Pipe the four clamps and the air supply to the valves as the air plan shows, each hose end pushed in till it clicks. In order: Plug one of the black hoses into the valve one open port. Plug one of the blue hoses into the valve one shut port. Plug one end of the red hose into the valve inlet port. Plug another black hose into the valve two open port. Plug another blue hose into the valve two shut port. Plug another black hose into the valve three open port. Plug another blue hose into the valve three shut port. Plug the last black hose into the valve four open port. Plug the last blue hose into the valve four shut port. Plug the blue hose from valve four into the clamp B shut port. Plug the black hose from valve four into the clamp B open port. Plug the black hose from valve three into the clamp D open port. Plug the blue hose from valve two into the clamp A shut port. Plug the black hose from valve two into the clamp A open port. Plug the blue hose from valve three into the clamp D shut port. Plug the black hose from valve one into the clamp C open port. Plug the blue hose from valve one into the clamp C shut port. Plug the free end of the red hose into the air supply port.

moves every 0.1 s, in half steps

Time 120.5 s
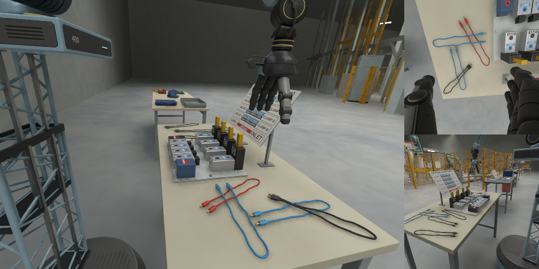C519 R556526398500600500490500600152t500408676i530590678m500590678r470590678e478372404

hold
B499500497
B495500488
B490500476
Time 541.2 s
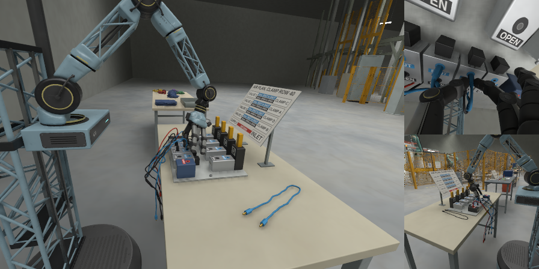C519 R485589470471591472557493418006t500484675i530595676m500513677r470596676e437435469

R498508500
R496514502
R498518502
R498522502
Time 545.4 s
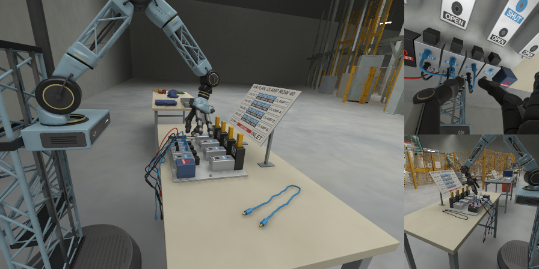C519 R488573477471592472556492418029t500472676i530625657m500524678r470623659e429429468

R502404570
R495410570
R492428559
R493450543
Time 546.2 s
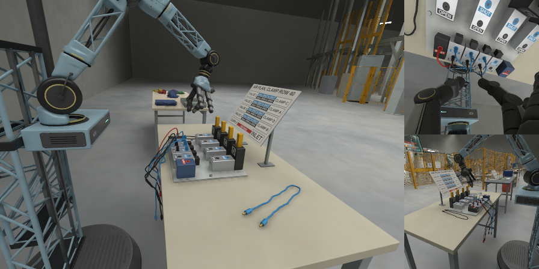C519 R488548496471591471556492418027t500474676i530625657m500524678r470623659e420425470

hold
Rt500496502m500504502
Rt500479506m500521505
Rt500460506m500545505
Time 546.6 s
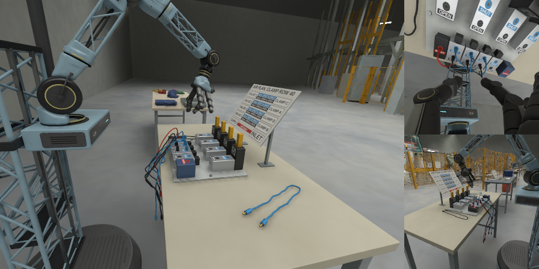C519 R488548496471591471556492418051t500463680i530625657m500537682r470623659e420425470

Rt500446500m500553499
Rt500453495m500545495
Rt500469493m500525494
Rt500483495
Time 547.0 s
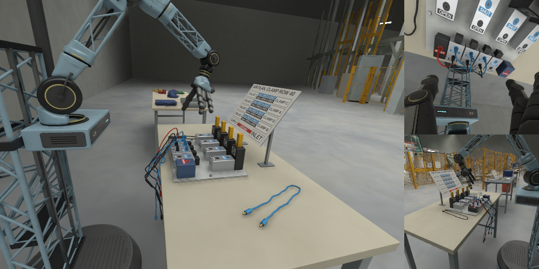C519 R488548496471591471556492418150t500414679i530625657m500587680r470623659e420425470

Rt500492497
Rt500497499r500502498
R504500506502494500500t500503499m500497500
R511502517506486502500t500507500m500493500
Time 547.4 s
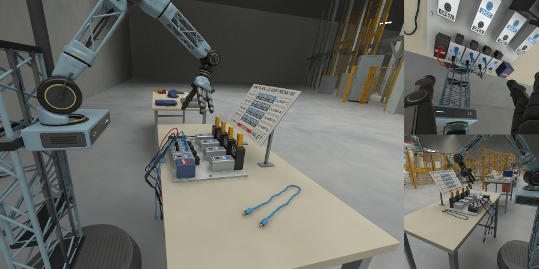C519 R488547497472592471559493420152t500410677i530625657m500588678r470622659e420425470

R520504537512472505500t500509499m500490500
R532508556519458509500t500510500m500490500
R541510576525444510500t500509500m500490500
R550510589531434510500t500508500m500490500
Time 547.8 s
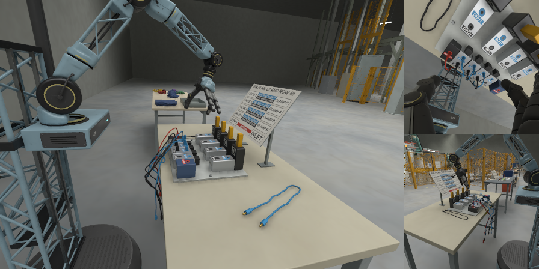C519 R496549510475594476583508445129t500422677i530625657m500574678r470622659e426429472

R552510595533428508500t500507499m500490499
R554510597532426506500t500506499m500489499
R554510599530424504500t500507499m500489500
R556512597528424504500t500507500m500489501
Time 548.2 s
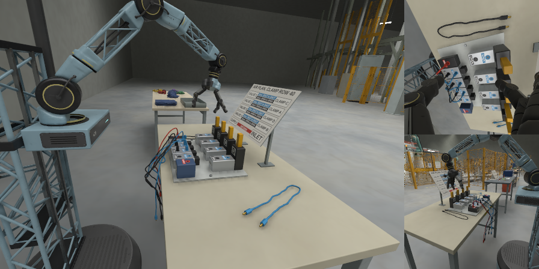C519 R508551532481597484598520501108t500430676i530625657m500561678r470622659e437438475

R554512597528424502500t500508500m500489500
R554512599528424500500t500509500m500489500
R552512597526422496500t500509500m500489497
R552518591526422494500t500509500m500489492
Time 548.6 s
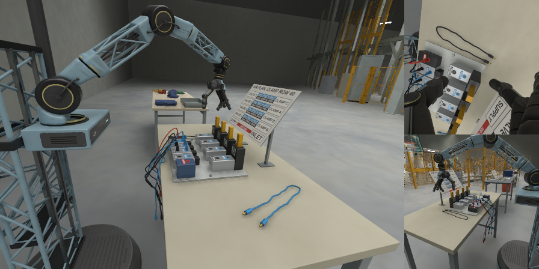C519 R519554553487599493580515559084t500439676i530625657m500546676r470622659e447451480

R543532577524422494500t500509500m500489487e545558509
R534550560522422493500t500509500m500490486
R523574539521422491500t500509499m500490490
R511594519521422489500t500510494m500490495
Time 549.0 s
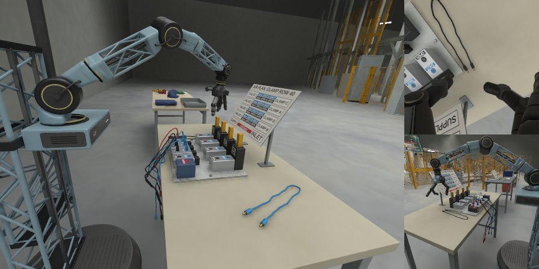C519 R526566564493600502533500594060t500449675i530625657m500532661r470622659e456462481

R502598506517428487500t500511489m500490498
R500590500515436487500t500511485m500490499
R496570500511450489500t500510487m500495500
R500550496507466491500t500509492m500495500
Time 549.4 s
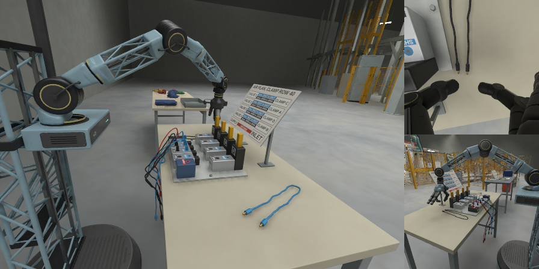C519 R526584565498600509490491599035t500464659i530625657m500522660r470622659e462467477

R500526498506482496500t500508497
Rt500506500
Rt500505501
R498500500t500506500
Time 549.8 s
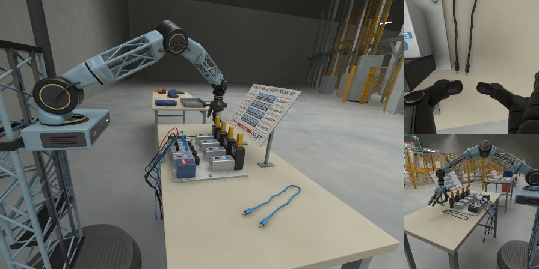C519 R526586565498599511485489598025t500472658i530625657m500520660r470622659e463468475

Rt500505500
Rt500505500
R500502500t500500499
R500516500496502498500t500504498i500497503m500492497r500501499
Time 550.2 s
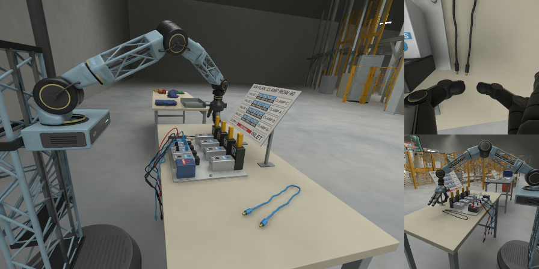C519 R526587565499599511486489598021t500476658i530625657m500519660r470622659e463468475

R498534498490506499500t500501500i500500501m500500501r500503497
R496558498486510499500t500502500m500498499r500502498
R498570496484510499500t500501501m500504502r500504496
R498562496486508497500m500502501
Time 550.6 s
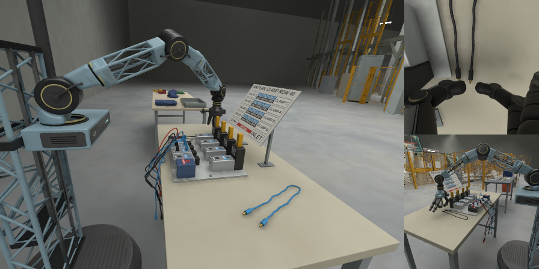C519 R526599564499600500492499600018t500477658i530624658m500518660r470621660e463474483

R498540498490506497500i500501499
R498518498m500501500r500503497
hold
Ri500502498
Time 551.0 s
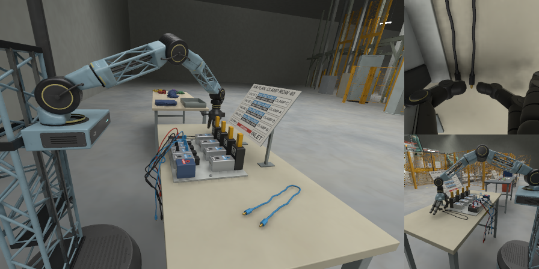C519 R526603564500600497494503600018t500478658i530623659m500519660r470620661e463477487

Rr500503497
hold
hold
R500502500r500503497
R498506502
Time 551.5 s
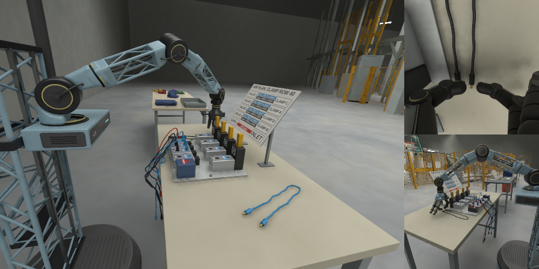C519 R526603564501600497494503600018t500478658i530623659m500519660r470619662e462477487

R498508504r500503497
R498508504500502500500r500506494
R498508502
R498510502
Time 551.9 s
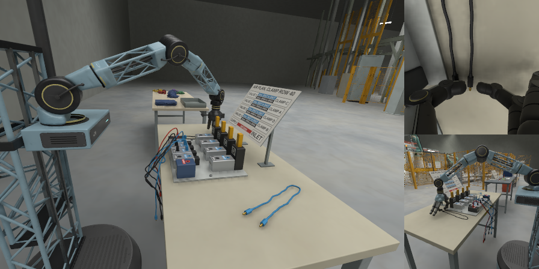C519 R525605565501600497495503600018t500478658i530623659m500519660r470618662e463479488

R498510504
R498510504
R498510502
R500510500
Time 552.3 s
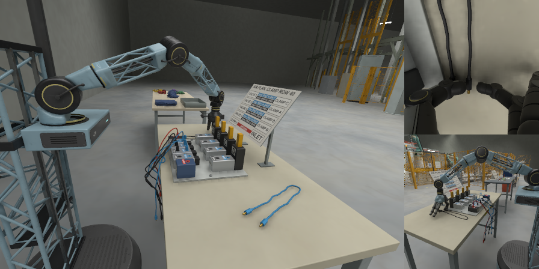C519 R525608565500600497495503600018t500478658i530623659m500519660r470619662e463480489

R500510498
R500510498
R500500500
hold
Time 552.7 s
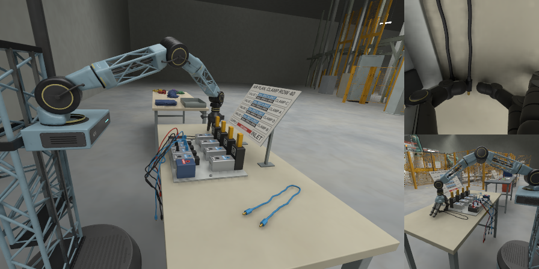C519 R525609565501600497495503600018t500478658i530623659m500519660r470619662e463481489

hold
hold
hold
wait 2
R498500504
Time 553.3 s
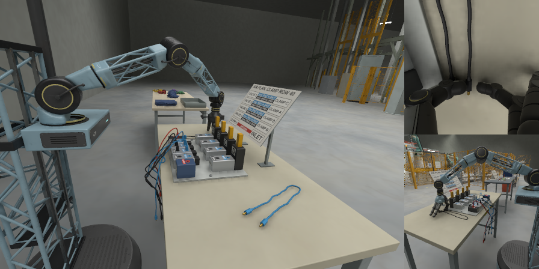C519 R525609565501600497495503600018t500478658i530623659m500519660r470619662e463481489

R499500512
R496500528
R495498544
R493500555
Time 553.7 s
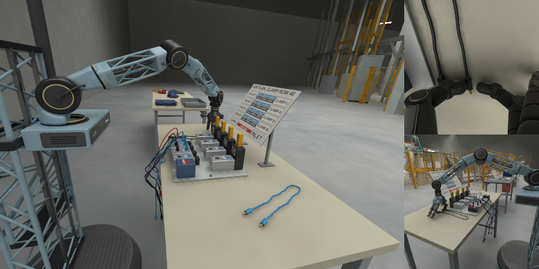C519 R524608571500600497495503600018t500478658i530623659m500519660r470619662e462484493

R495500548
R498500524506500500500
R500498500512500501500
R501496490510500501500
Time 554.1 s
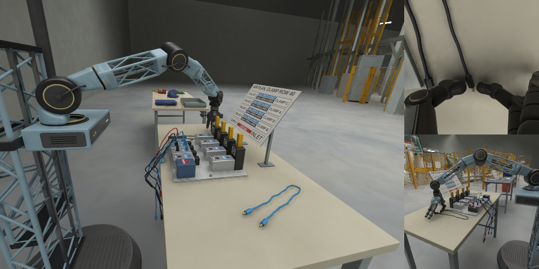C519 R524608577500600502495498600018t500478658i530623659m500519660r470619662e462486494

hold
hold
hold
R500500498502498500500
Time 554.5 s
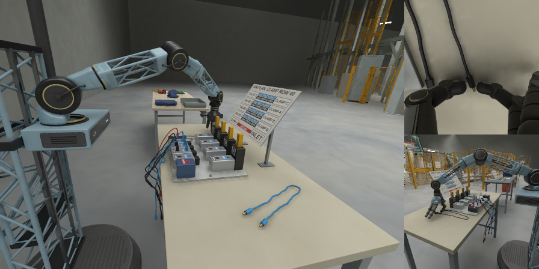C519 R524608577500600503494497600018t500478658i530623659m500519660r470619662e463485493

R500504500502486500500
R500508500504472500500
R500510500504464502500
R498512498506462502500
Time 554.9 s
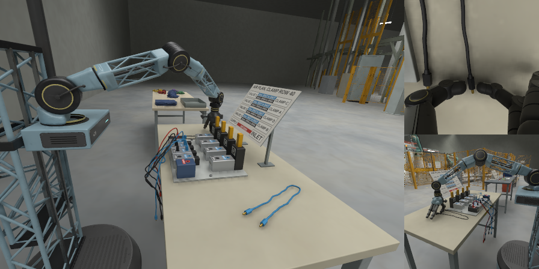C519 R524610577498600505474494596018t500478658i530623659m500519660r470619662e464486491

R498512500506464502500
R500510500506466500500
R502498500498512500500
R500498500
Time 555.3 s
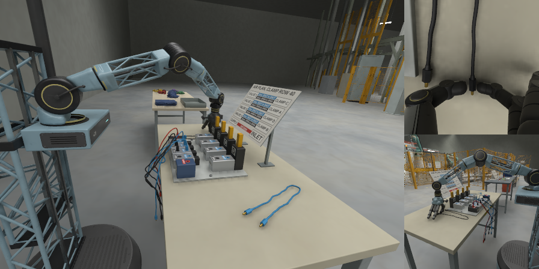C519 R524610577498600506468493594018t500479657i530623659m500519660r470619662e466487489

Rt500499502
Rt500500501
R502500498
hold
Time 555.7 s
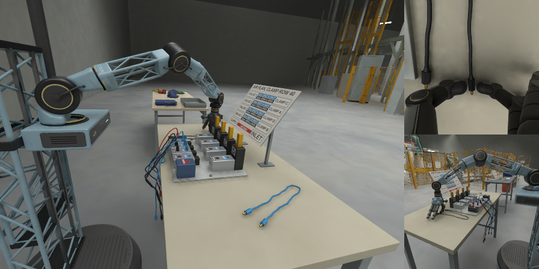C519 R523610577498600506469494595017t500479658i530623659m500519660r470619662e465487490

R500500500502498500500t500503500i500502498m500497500
Rt500505500m500495500
Rm500495500
Rt500504500m500495500
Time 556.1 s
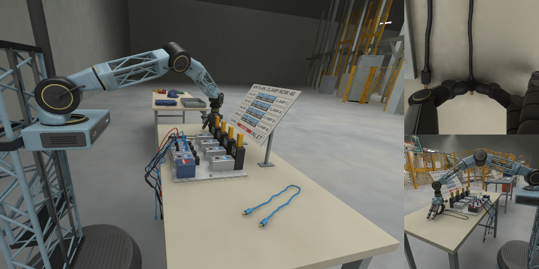C519 R523610577498600507468493594010t500483658i530622659m500515660r470619662e466487489

Rt500499500m500499500
Rt500501498i500501499m500495497r500505496
Rt500503498m500494497r500503497
Ri500499500r500502498
